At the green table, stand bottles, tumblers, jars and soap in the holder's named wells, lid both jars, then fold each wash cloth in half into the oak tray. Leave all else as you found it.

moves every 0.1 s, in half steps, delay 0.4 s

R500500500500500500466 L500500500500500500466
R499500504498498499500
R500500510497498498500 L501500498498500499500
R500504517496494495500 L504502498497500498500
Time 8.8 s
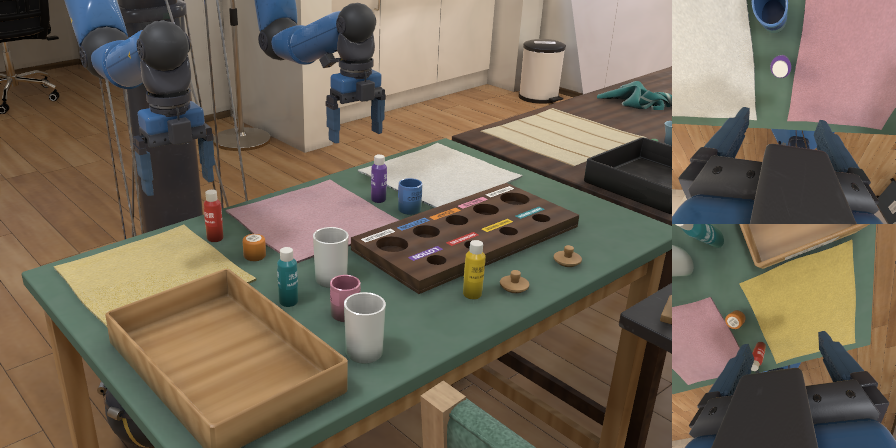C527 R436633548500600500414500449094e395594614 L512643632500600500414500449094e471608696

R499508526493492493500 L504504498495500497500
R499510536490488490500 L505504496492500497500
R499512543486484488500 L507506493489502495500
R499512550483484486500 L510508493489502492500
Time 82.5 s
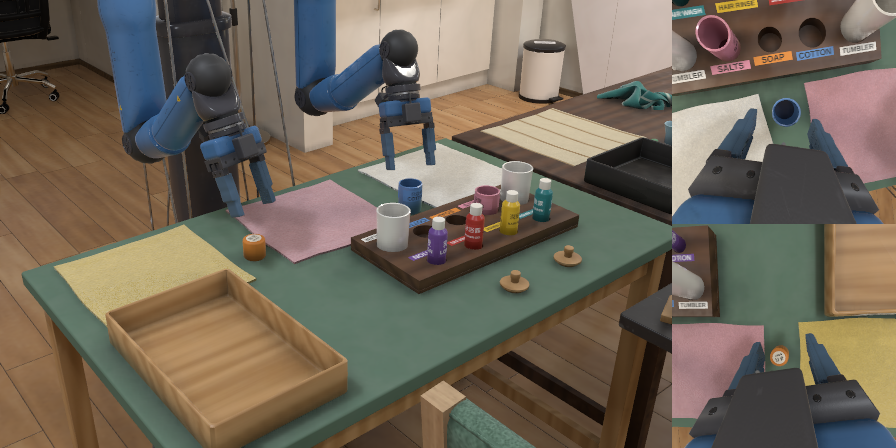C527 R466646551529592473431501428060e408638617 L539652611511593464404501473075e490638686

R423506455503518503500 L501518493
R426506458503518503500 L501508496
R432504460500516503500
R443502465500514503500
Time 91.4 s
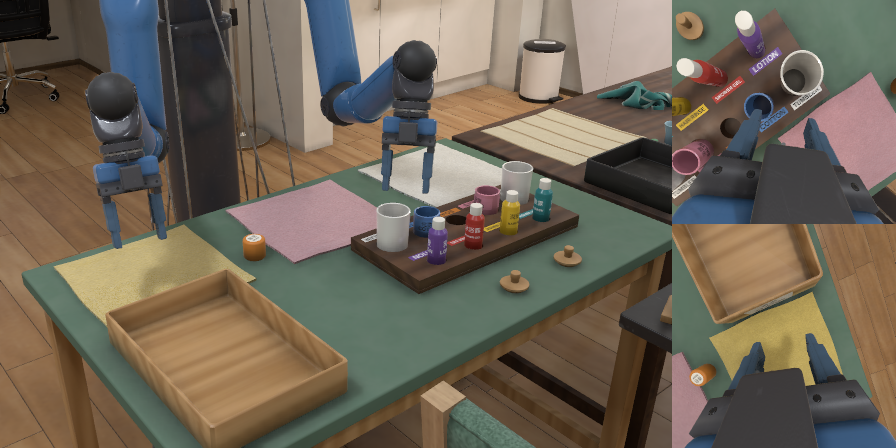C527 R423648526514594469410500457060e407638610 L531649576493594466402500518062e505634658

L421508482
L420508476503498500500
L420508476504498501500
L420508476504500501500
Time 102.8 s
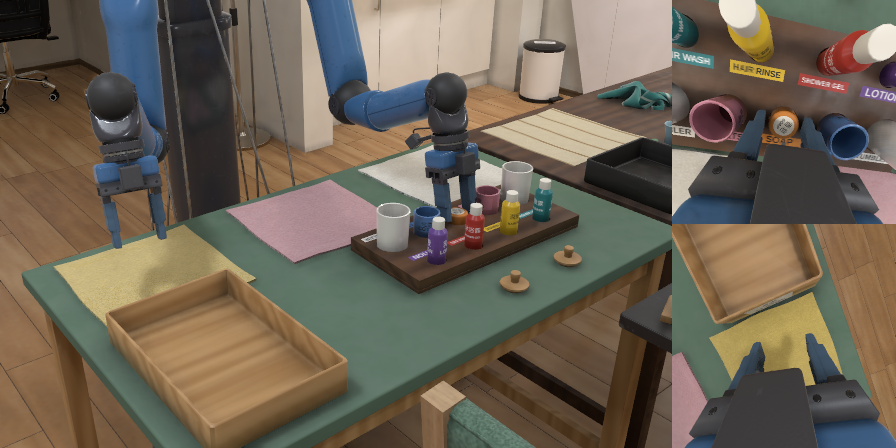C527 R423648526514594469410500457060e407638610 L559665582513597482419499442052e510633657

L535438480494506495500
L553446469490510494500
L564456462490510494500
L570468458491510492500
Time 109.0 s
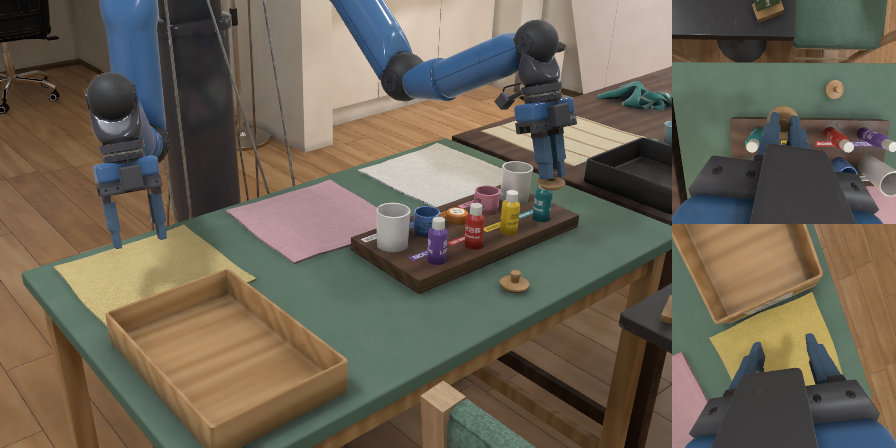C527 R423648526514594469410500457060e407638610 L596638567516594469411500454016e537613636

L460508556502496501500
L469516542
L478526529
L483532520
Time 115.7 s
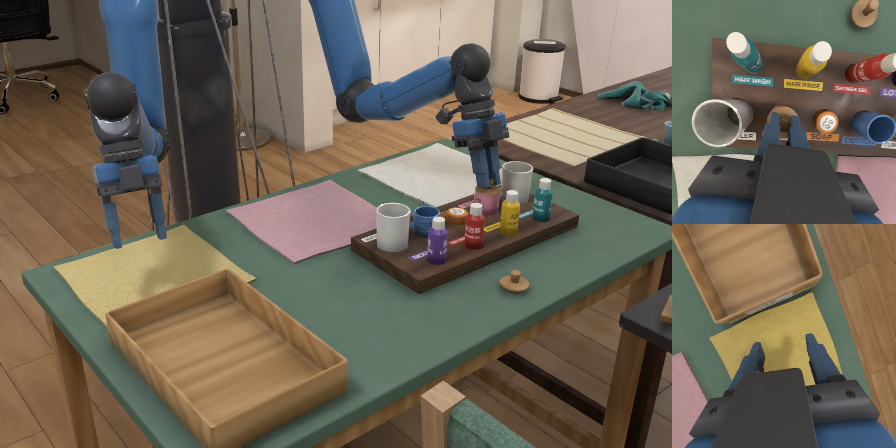C527 R423648526514594469410500457060e407638610 L576655593518594471414501450016e514633661

hold
hold
hold
L500502500500500500520
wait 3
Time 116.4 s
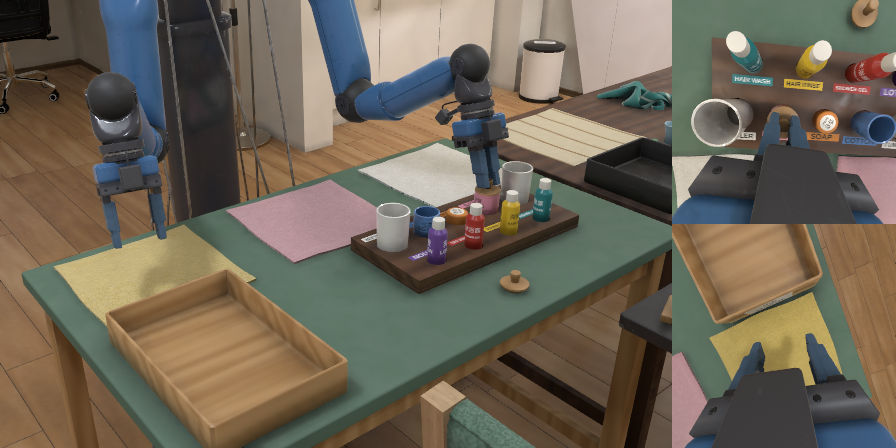C527 R423648526514594469410500457060e407638610 L575655593518594471414501450016e514634662

hold
hold
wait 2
L500492500
L500482500
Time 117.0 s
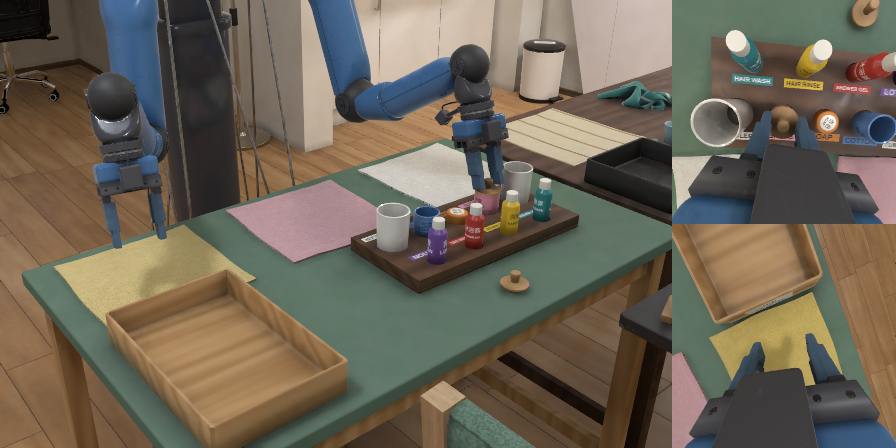C527 R423648526514594469410500457060e407638610 L575655593518594471414501450036e514634662

L500468500
L501456498
L501450490500498500500
L500454476
L502468452500496500500
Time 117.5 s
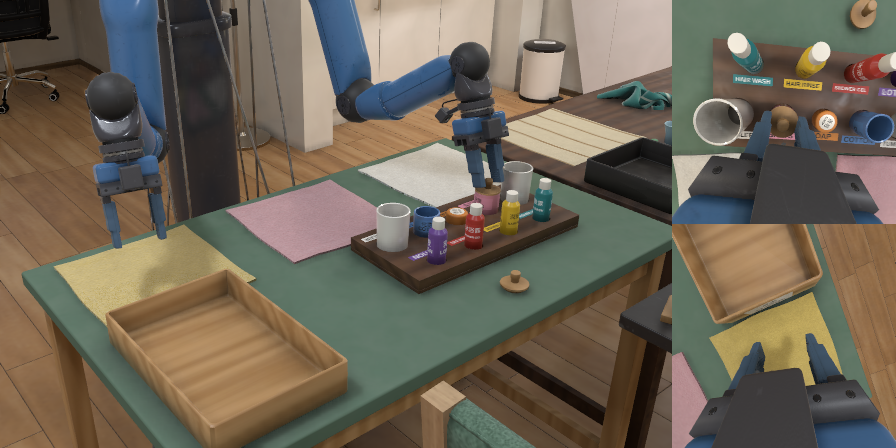C527 R423648526514594469410500457060e407638610 L575653593518594471414501450036e514633661

L502486430500492503500
L504496419500492503500
L503498416500492500500
L502498415498492499500
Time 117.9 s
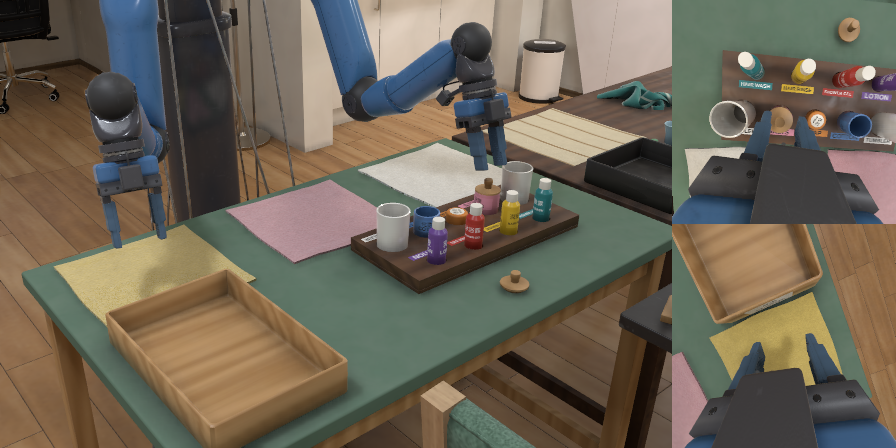C527 R423648526514594469410500457060e407638610 L576643591519594471414501449036e518631656

L501498416498492499500
L502498415500492500500
L503500416500492500500
L503500416497492500500
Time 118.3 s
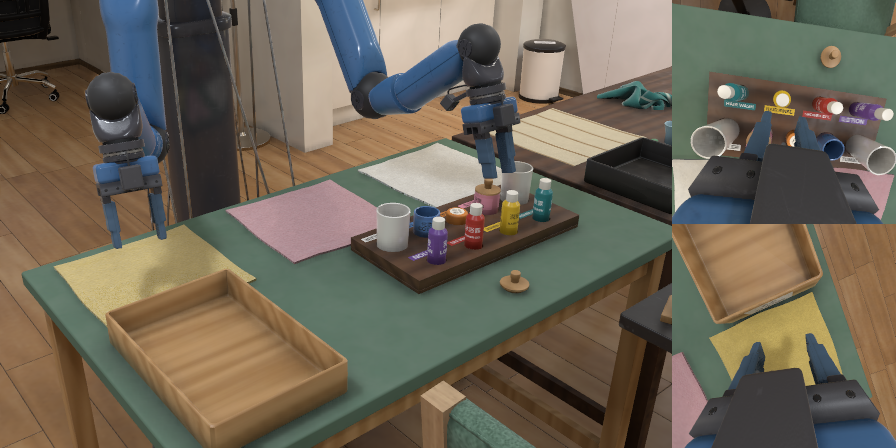C527 R423648526514594469410500457060e407638610 L576641574519594473417501444036e522625645

L502500415497492500500
L502502420498492499500
L501506428498492499500
L501520446
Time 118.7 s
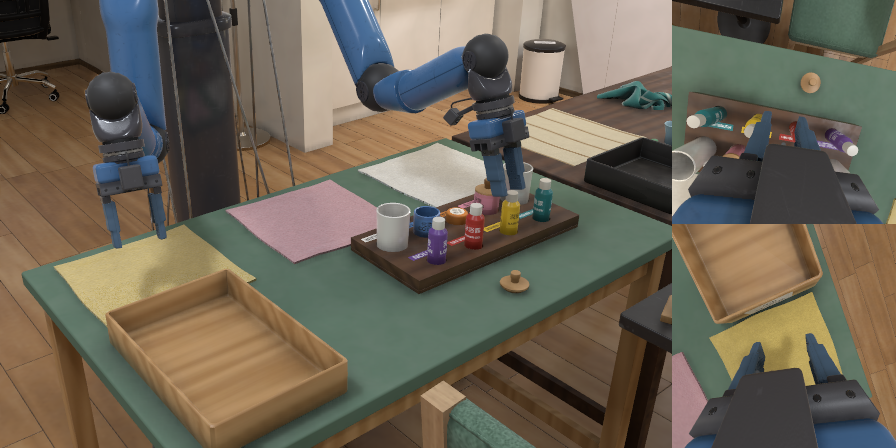C527 R423648526514594469410500457060e407638610 L577641555521594474421501439036e525617632

L502534467500496500500
L502548486
L501554496497500500500
L500552500
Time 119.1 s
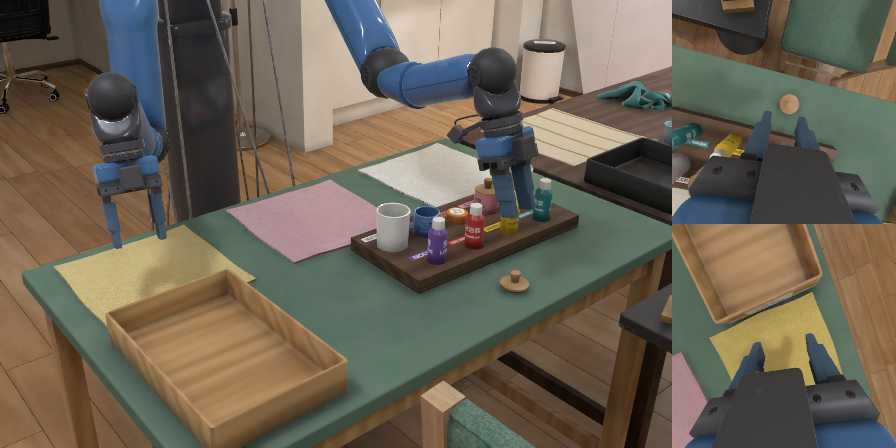C527 R423648526514594469410500457060e407638610 L577642539522594475425500434036e527605620

L500544500
L500536500
L500532500
L499530502
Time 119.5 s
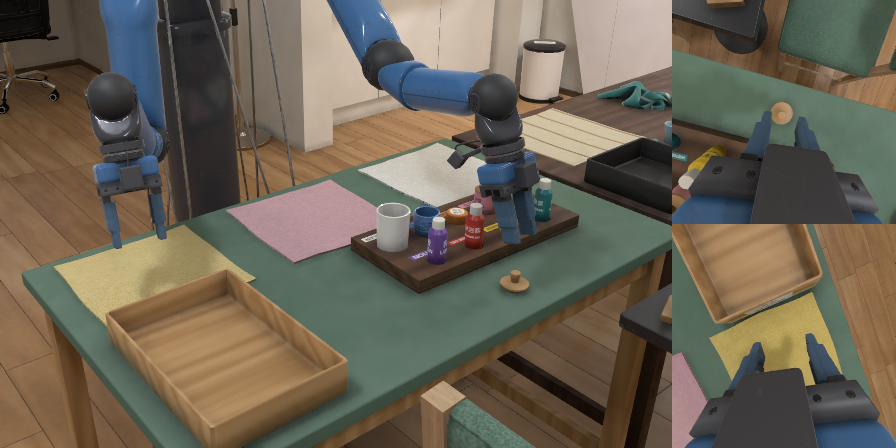C527 R423648526514594469410500457060e407638610 L577651532523594476426500432036e527602618

L499528502
L500528500
L500528500
L500524500
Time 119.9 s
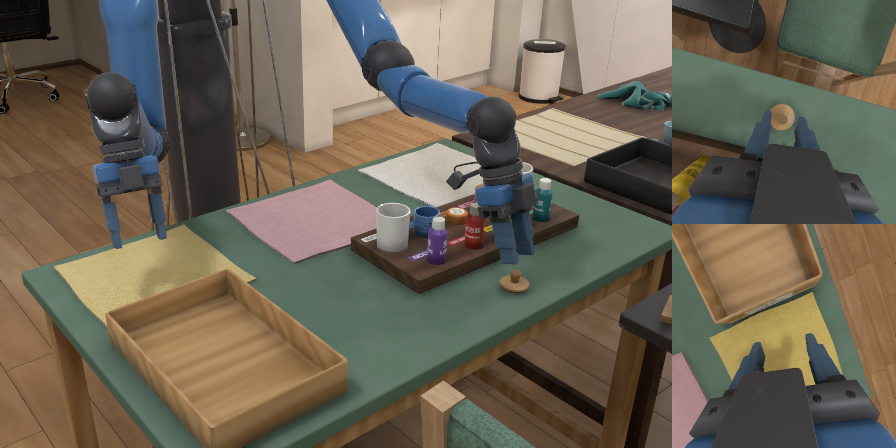C527 R423648526514594469410500457060e407638610 L577661532523594475426500433036e527602618

L500518500
hold
hold
hold
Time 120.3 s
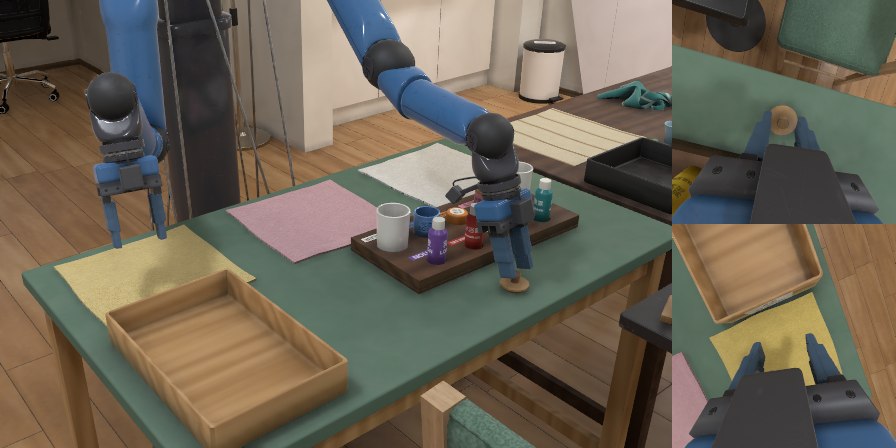C527 R423648526514594469410500457060e407638610 L577668532523594475426500433036e527602617

hold
L500500500500500500492
hold
hold
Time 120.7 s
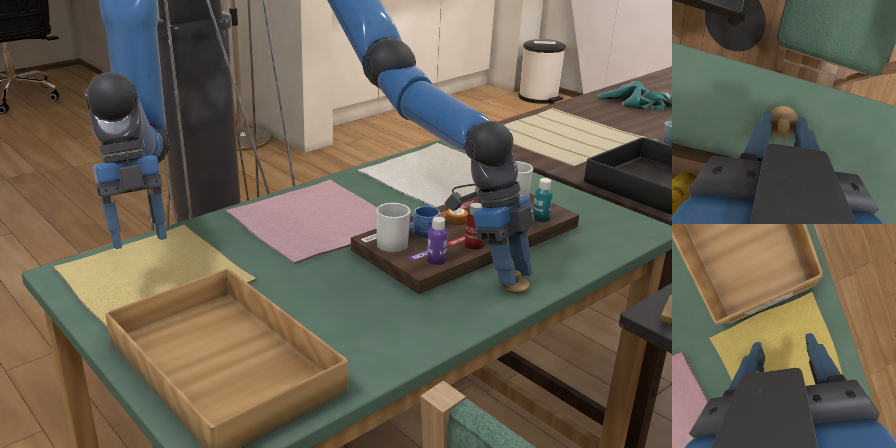C527 R423648526514594469410500457060e407638610 L577670532523594475426500433036e527601617

hold
L500500500500500500492
hold
L499498502500500500492
hold
L500500500500500500493
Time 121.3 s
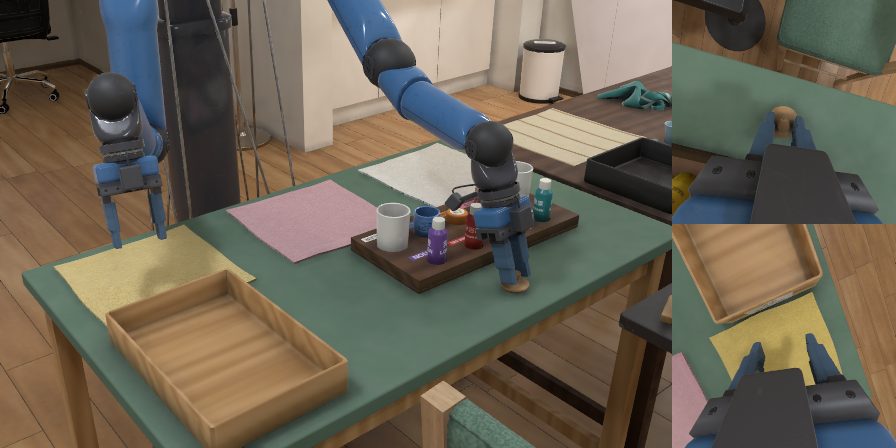C527 R423648526514594469410500457060e407638610 L577670532523594475426500433022e528601617

hold
hold
hold
L500490500
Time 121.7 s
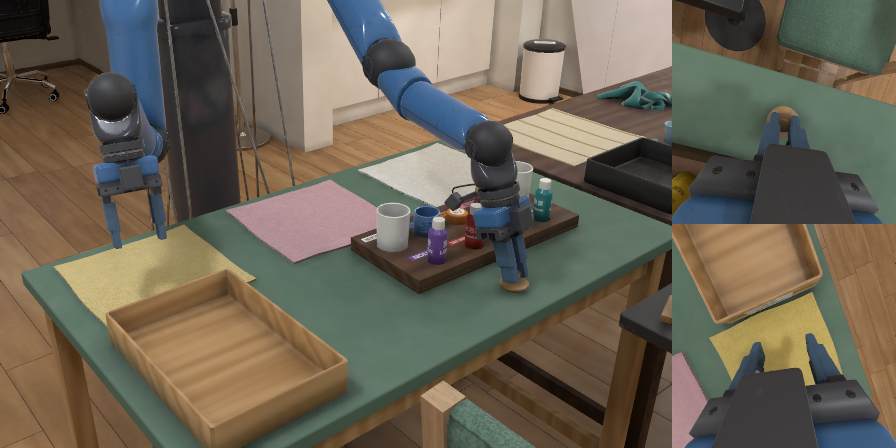C527 R423648526514594469410500457060e407638610 L577670532523594475426500433016e527601617

L500482500
L499470502
L499458502
L500452500
L500448500
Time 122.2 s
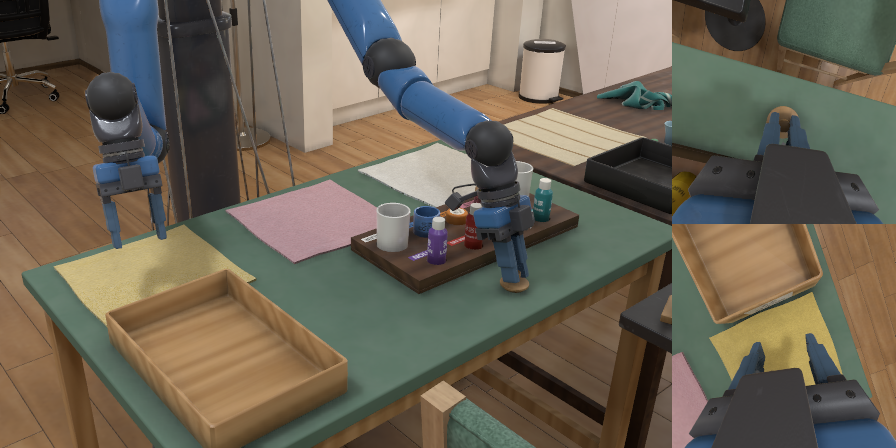C527 R423648526514594469410500457060e407638610 L577669532523594475426500433016e527601617

L499440502
L499434502
L496428505
L491428511500502500500
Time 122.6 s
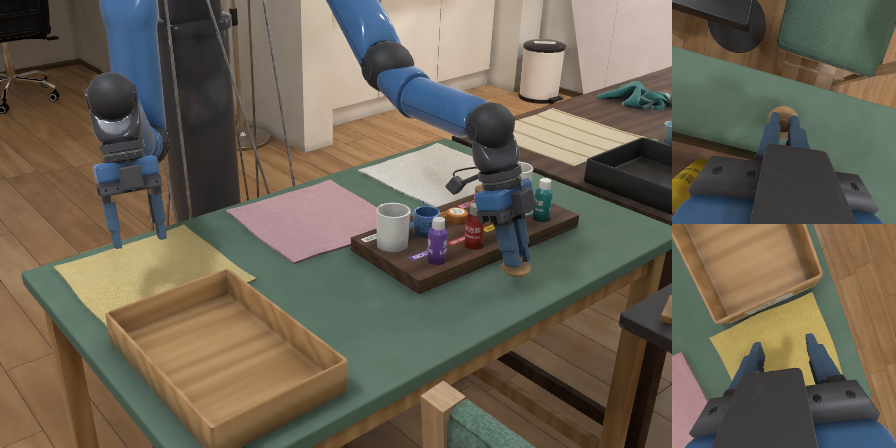C527 R423648526514594469410500457060e407638610 L577661532523594474426500433016e527603618

L480446523500504500500
L469464536502506501500
L456482552502508501500
L448496561500510500500
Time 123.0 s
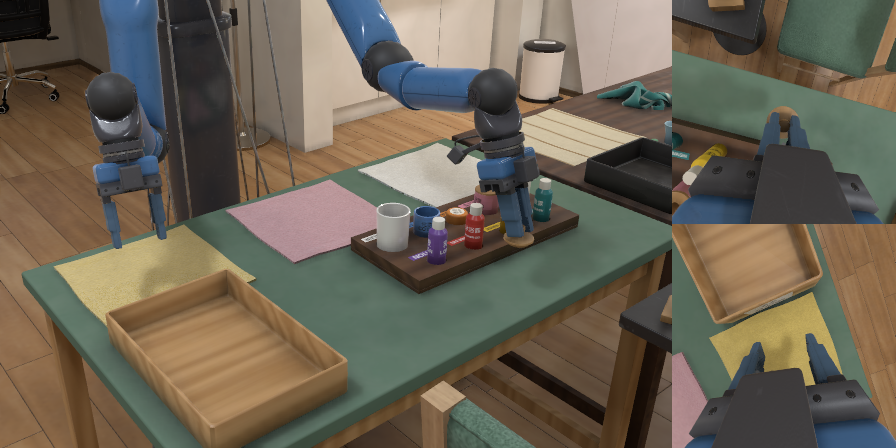C527 R423648526514594469410500457060e407638610 L577646533523594474426500433016e527603618

L445502564501512498500
L444502563503512500500
L443502564502512501500
L445504564502510501500
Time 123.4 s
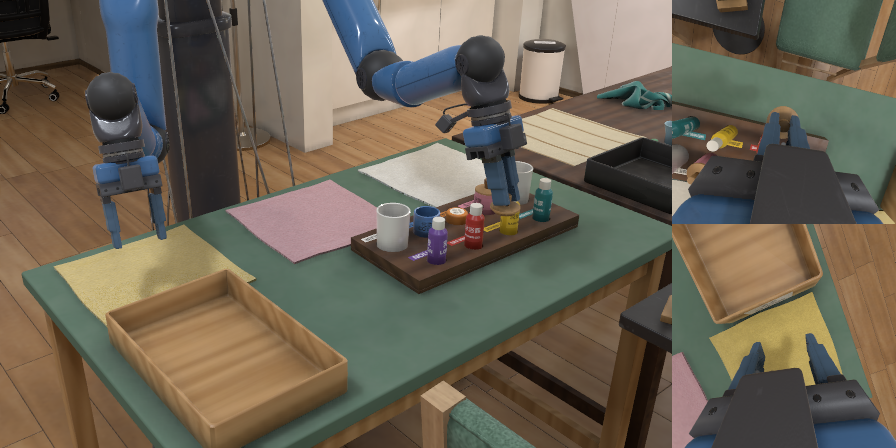C527 R423648526514594469410500457060e407638610 L570637540521594473423499436016e524610623

L451506558502510501500
L454506550502508501500
L466514540500506500500
L477522527500504500500
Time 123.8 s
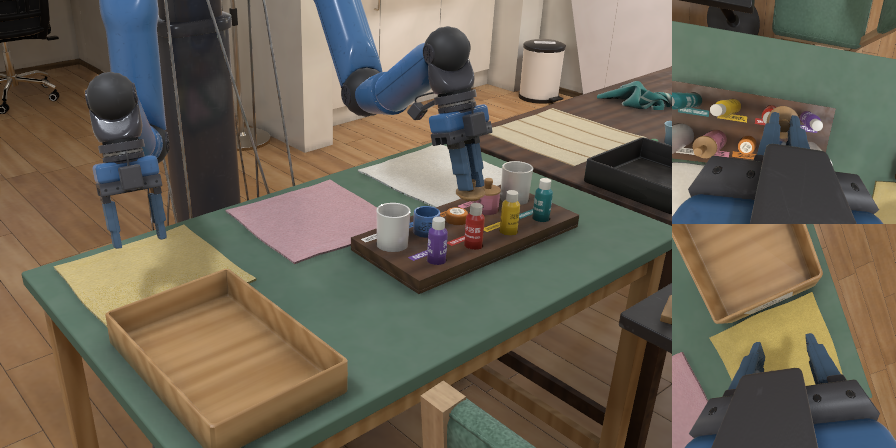C527 R423648526514594469410500457060e407638610 L558637554520594471418500443016e516621634

L483528520
L486532517
L488534514
L491532511
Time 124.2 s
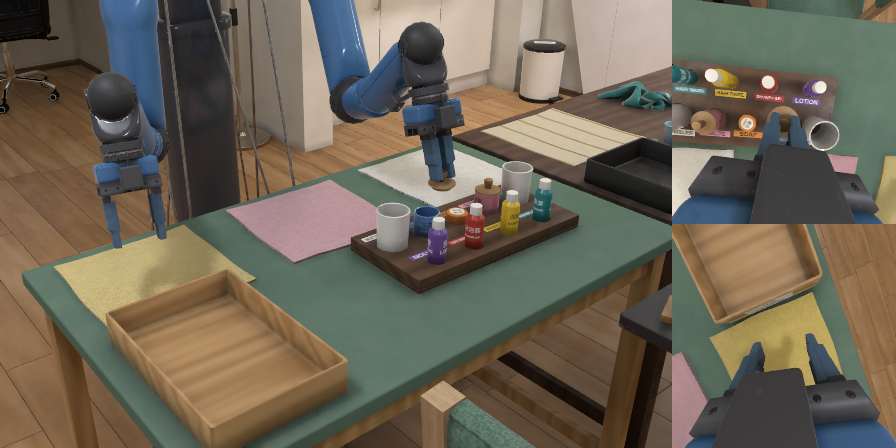C527 R423648526514594469410500457060e407638610 L548639566518594470414500448016e511628644

L493524508
L496516505
L500512500
L500512500
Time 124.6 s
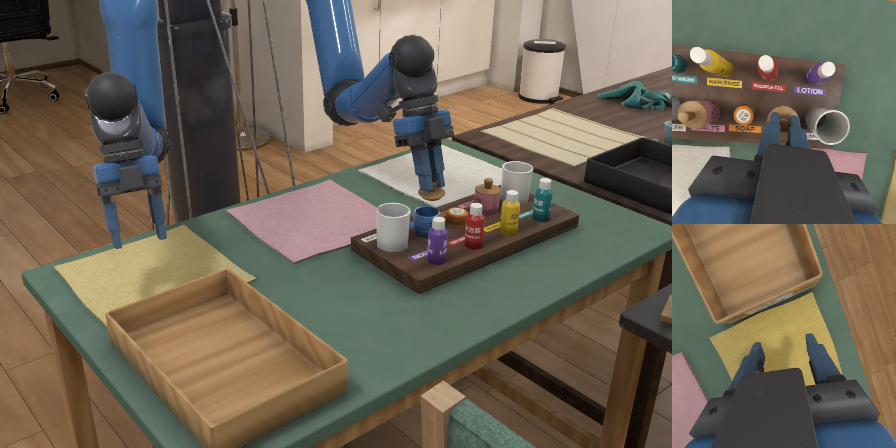C527 R423648526514594469410500457060e407638610 L545646569517594471414500449016e508631650

L499512502
L499510502
L500506500
hold
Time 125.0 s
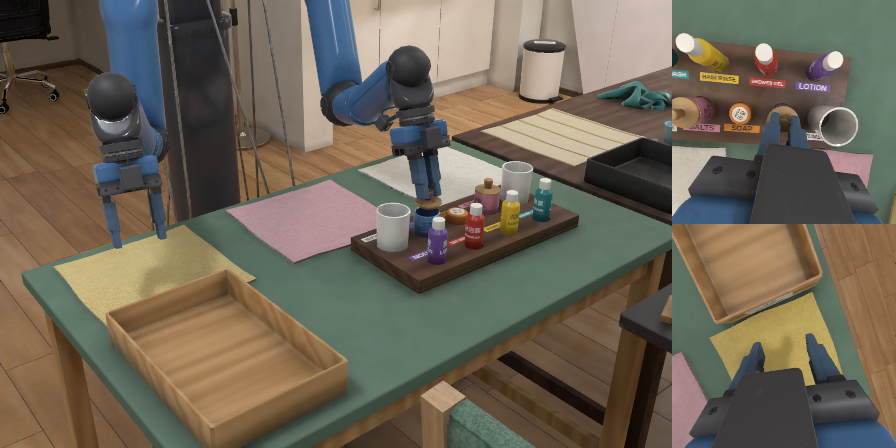C527 R423648526514594469410500457060e407638610 L544650570517594470414500449016e506632653

hold
hold
hold
hold
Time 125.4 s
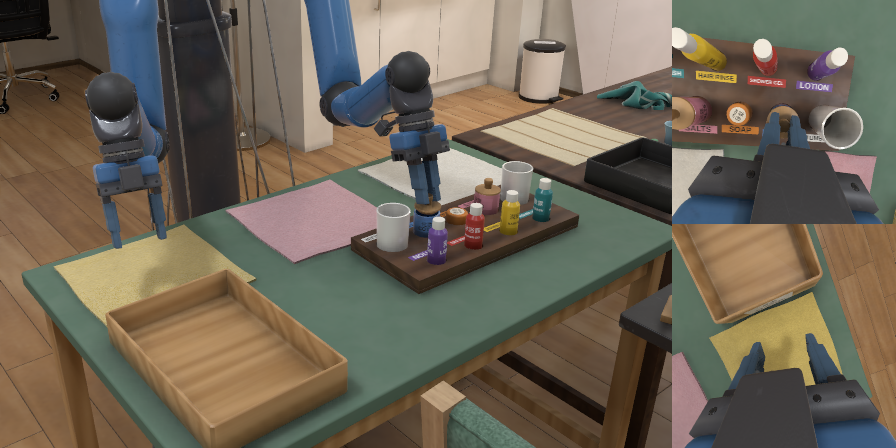C527 R423648526514594469410500457060e407638610 L544652570517594470414500449016e506633654

L499502502
L499504502
L499504502
L500504500
L500506500501500498500
L500506500
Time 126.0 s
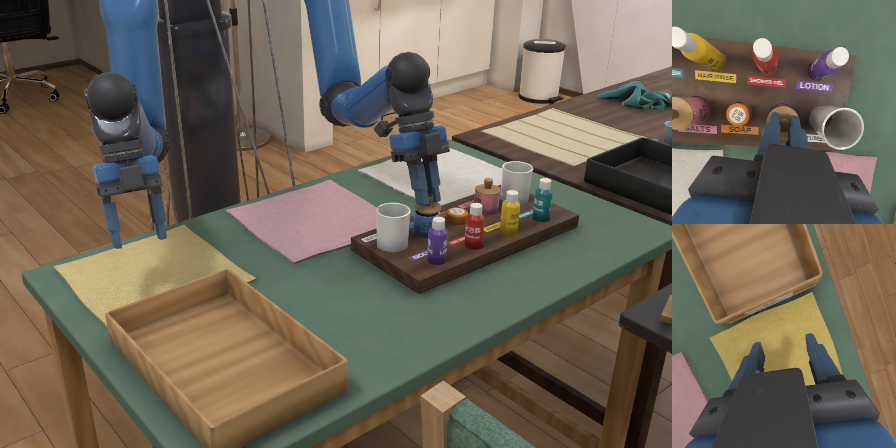C527 R423648526514594469410500457060e407638610 L544653570517594471414500449016e506633654

L500504500
L500504500
L500506500
hold
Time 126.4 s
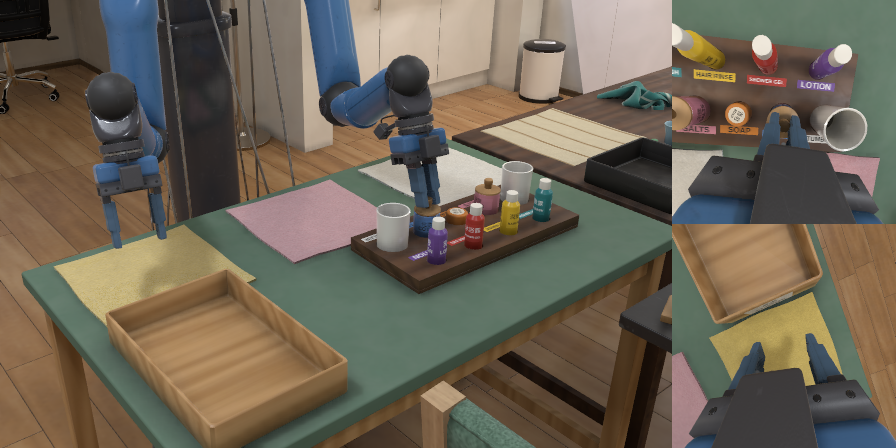C527 R423648526514594469410500457060e407638610 L544654571518594471414501449016e506633654

L499504502
hold
hold
L500502500
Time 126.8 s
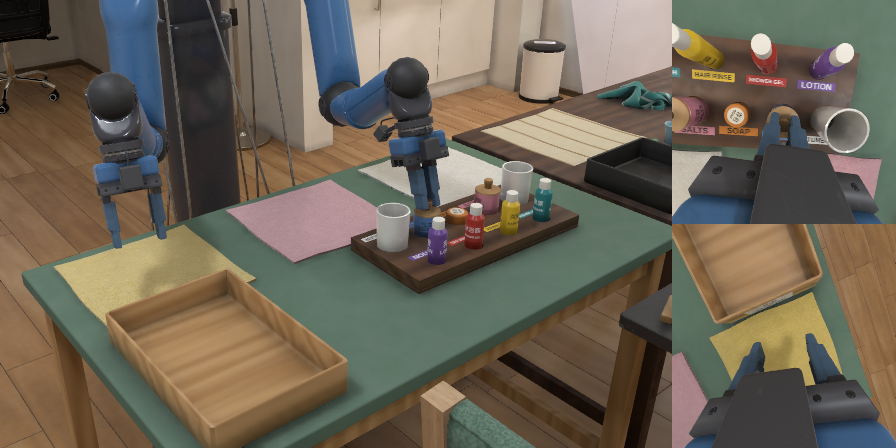C527 R423648526514594469410500457060e407638610 L544655570518594471414501449016e505633654

L500500500
L500498500
hold
hold
hold
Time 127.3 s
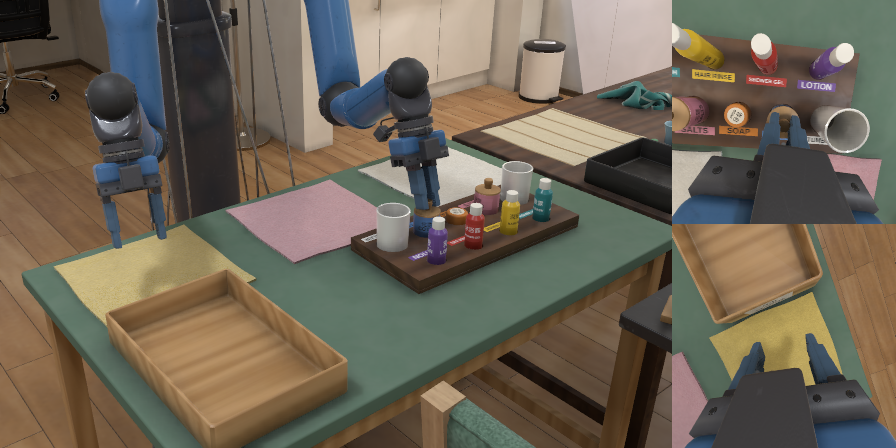C527 R423648526514594469410500457060e407638610 L544655570518594471414501449016e505633654

hold
hold
L500498500
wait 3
L500500500500500500521
hold
hold
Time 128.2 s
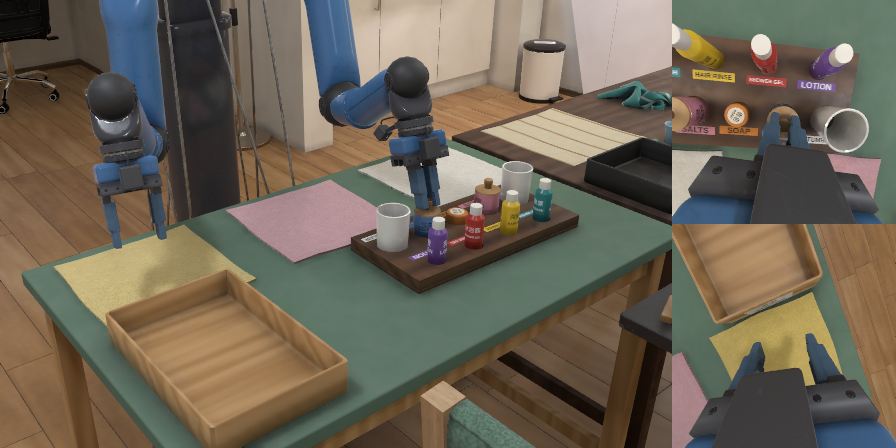C527 R423648526514594469410500457060e407638610 L544654570518594471414501449016e505633654

hold
hold
hold
hold
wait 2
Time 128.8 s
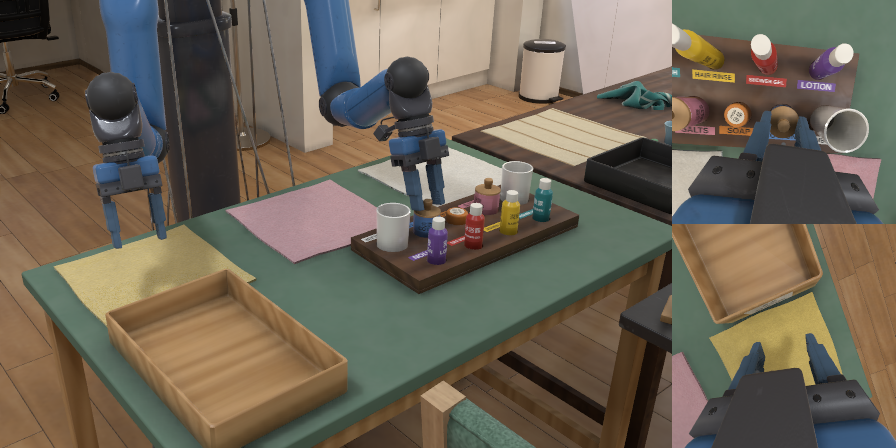C527 R423648526514594469410500457060e407638610 L544654570518594471414501449037e505633654

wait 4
R500496500 L499496502
R500484500e499484502 L499484502e500484500
R500466500e500466503 L500466500e500466500
R499454502e500458500 L500454500e501456498
R499450502e501458496 L500450500e503458497
R500452500e501460496 L500450500e503458497
R500458500e500460500 L500458500e501460498
R500468500e499462507 L500470500e500462503
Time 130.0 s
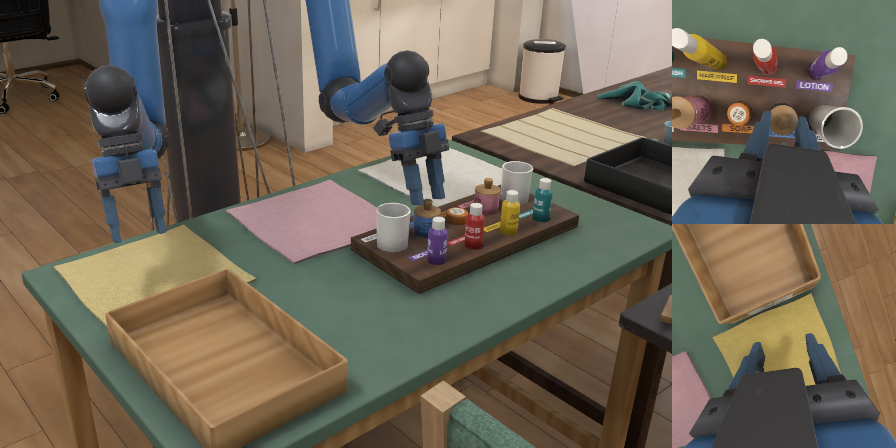C527 R423644526514594469410500457060e407634610 L544650570518594471414501449037e505629654

Re499474510 Le499474504
hold
R500500500
L500498500
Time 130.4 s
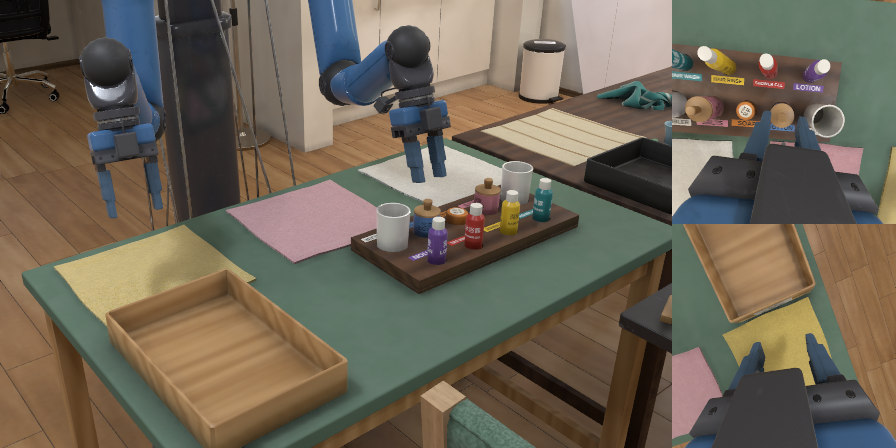C527 R423634526514594469410500457060e407625609 L544640570518594471414501449037e506620654

hold
R500498500500500500494 L500498500500502500514
R502500504500496500500 L497498503
R506504508500492500500 L496502507502504501500
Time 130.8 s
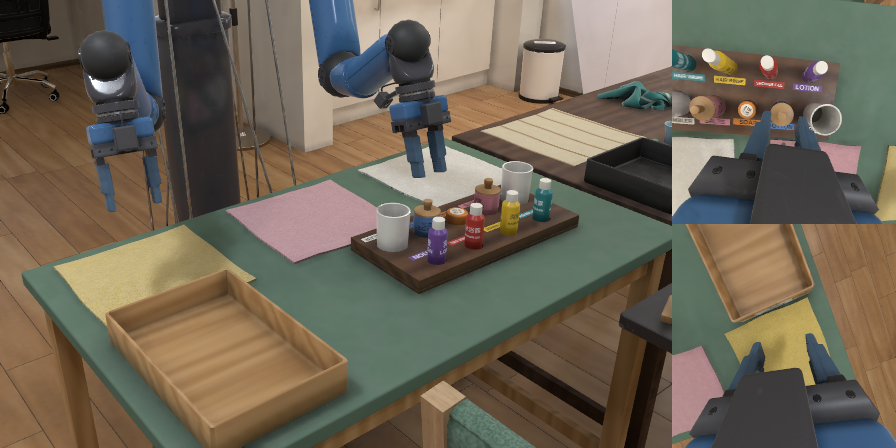C527 R423632527514594469410500457060e407621610 L544638571518594471414501449037e505617654

R511506515500488503500 L494506510503510500500
R517508520500484503495 L490506512503514500500
R522514527502478504500 L486508517504518498500
R527516533502472507500 L483512523506524500500
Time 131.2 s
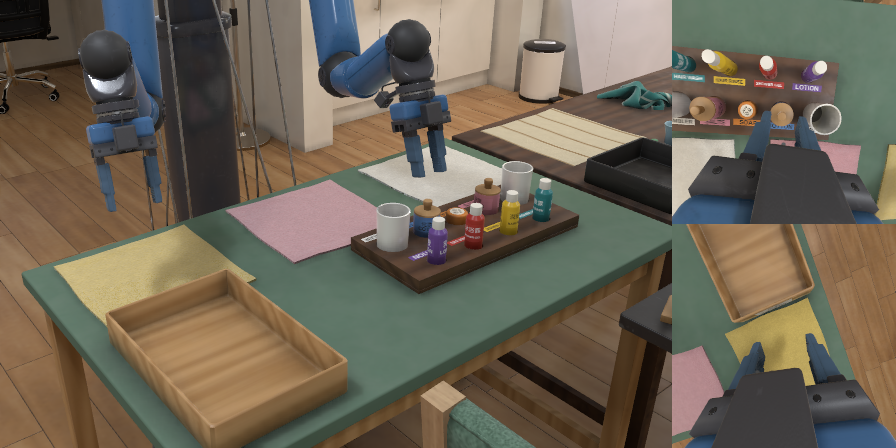C527 R423632527514594470410500456060e407622610 L543638571517594471414501450037e505617654

R528518538502468507500 L479514524507528498500
R530520539502466507500 L479516527507528498500
R530520539502466507500 L478518529508528499500
R530520539502466507500 L478518529508530499500
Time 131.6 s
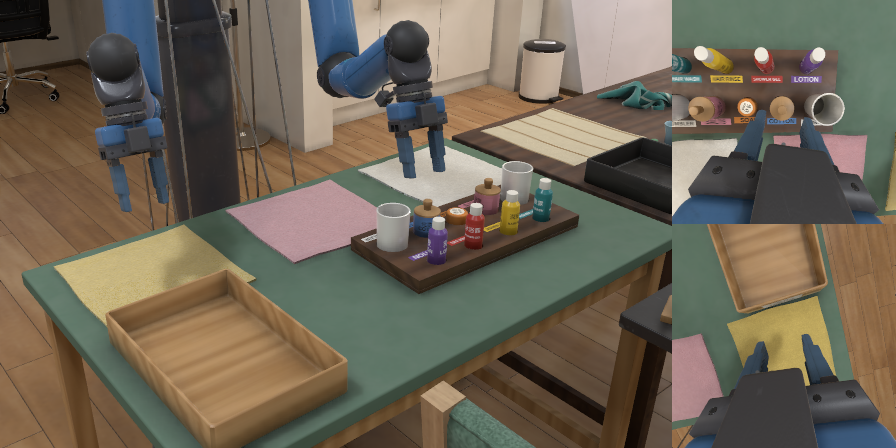C527 R427634531516595472416498445050e407622614 L541640573515595472409502459051e504618657

R531520540502466507500 L477516527507530498500
R531520540502466507500 L477516527508530499500
R530520539502466507500 L478516529508530499500
R530520539502466507500 L478516529507530498500
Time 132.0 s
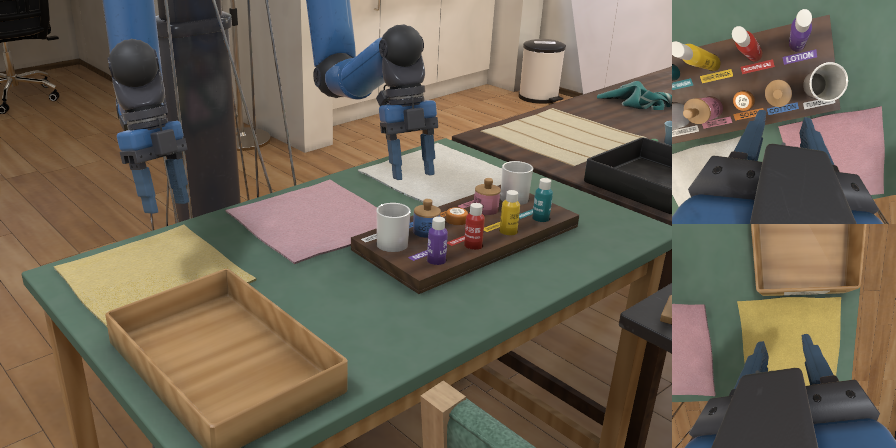C527 R433639539517596477433494426050e406622620 L537644579510596475402505480051e502619662

R530520539503466508500 L477516530507530498500
R530518539503466508500 L477516530508530499500
R530518539502466507500 L478516529508530499500
R530520539502466507500 L478516529508530499500
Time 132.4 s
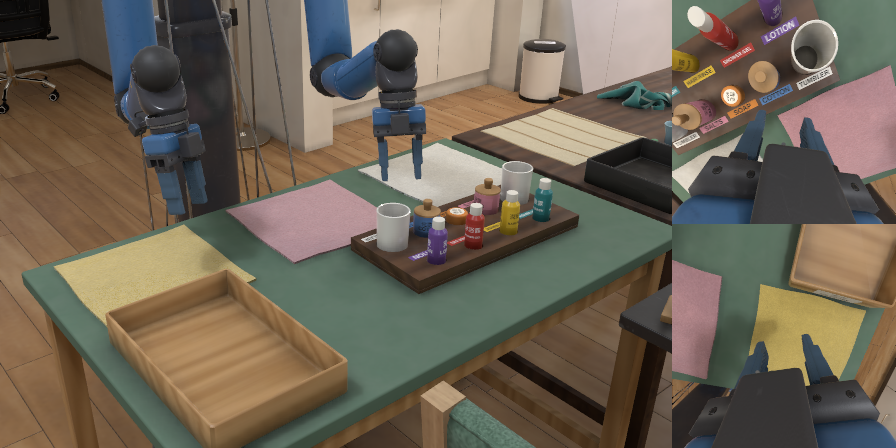C527 R440643548516597483455492411050e404622624 L532647586506598479400506504051e500620666

R530520539503466505500 L478516529507530498500
R530520539503466505500 L478516529507530498500
R530520539502468507500 L478518529508530499500
R530520539502468507500 L478516529508530499500
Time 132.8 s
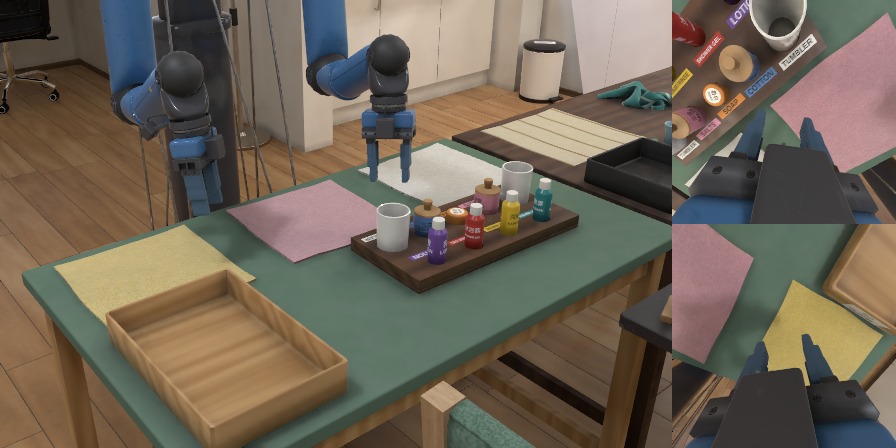C527 R447648557513598489481491402050e402622627 L527651592502599483404507527051e498621672

R528520538502466507500 L480516530507530498500
R528518538502466507500 L480516530507530498500
R530518539502466507500 L478516529508528499500
R530518539505466507500 L479516527508528499500
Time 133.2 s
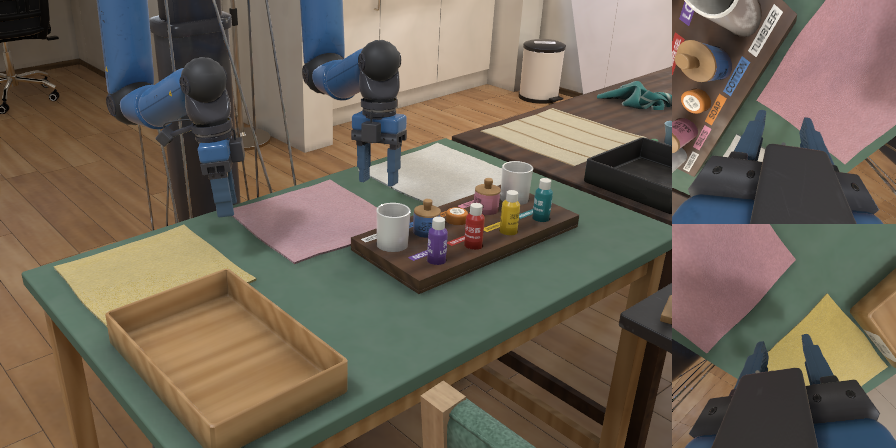C527 R454653565510599494507493401050e400621627 L522655599500599489413506549051e496622676

R527518536505468507500 L482516527507528498500
R527518533502470507500 L485514524507524498500
R522520529502476504500 L486516520506516500500
R519522521502482501500 L489522516503510500500
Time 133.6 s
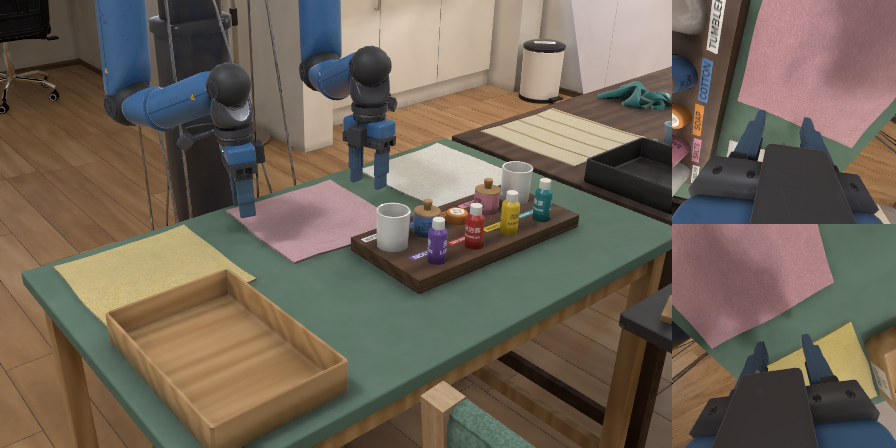C527 R460657574505600497533495406050e399621625 L517658605499600495427503568051e494622681

R517526514502490501500 L491526513500506500500
R514532512502496501500 L492528512
R510528506 L495526509
R507520504 L495518506
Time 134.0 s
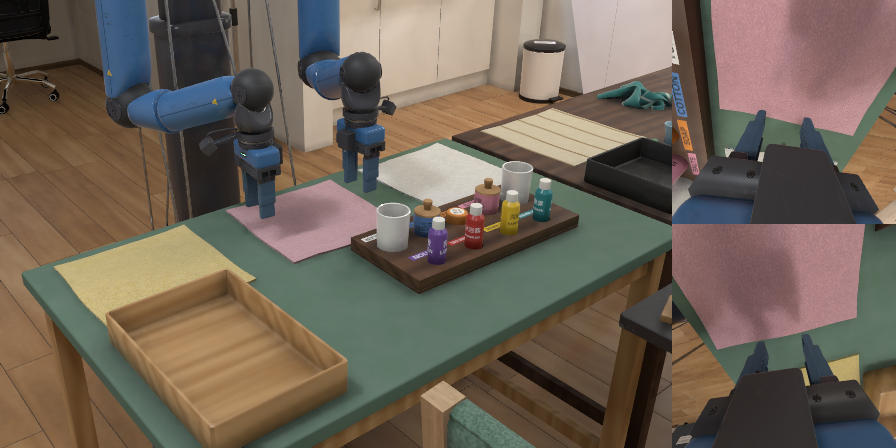C527 R466661581501600500554499416050e400622623 L514662610500600500440500580051e493622685

R505510504 L497508503
L499502502
hold
hold
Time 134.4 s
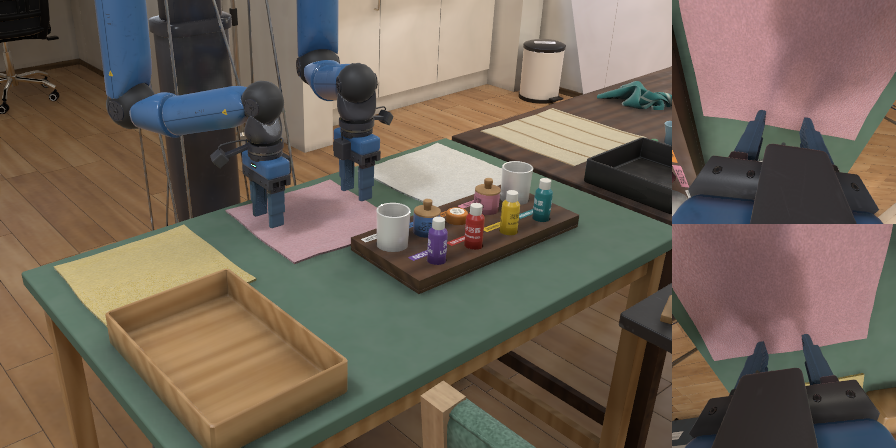C527 R469668584499600500558501418050e401622622 L512668613500600500442500582051e492622689

hold
R500506500 L500504500
R500512500 L500510500
R500514500 L500516500
R498514499 L500516500
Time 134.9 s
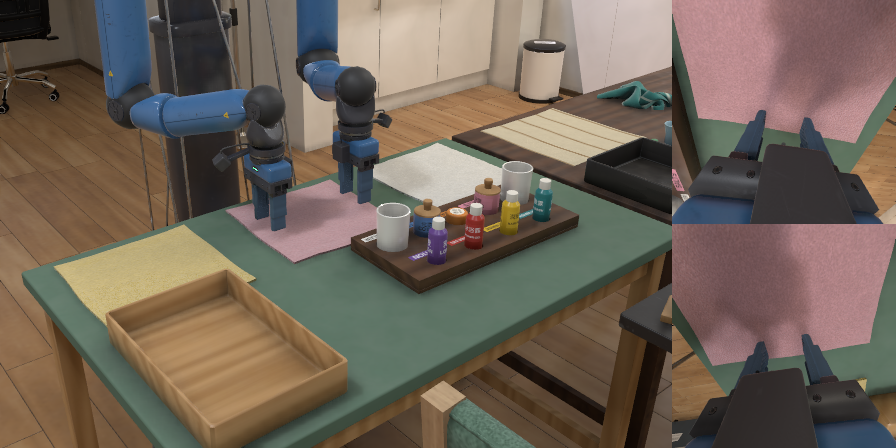C527 R470669584500600500558500418050e401622622 L512669613500600500442500582051e492622690

R498512499 L500512500
R500510500 L500510500
R502508501 L500508500
R500506500 L500508500
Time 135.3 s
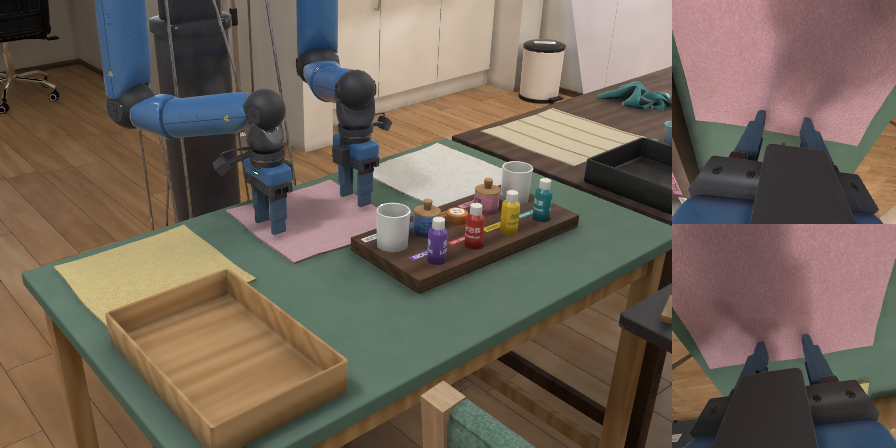C527 R470671584500600500558500418050e400622622 L512672613500600500442500582051e492622690

R500506500
hold
hold
R500506500500500500497 L500506500500500500497
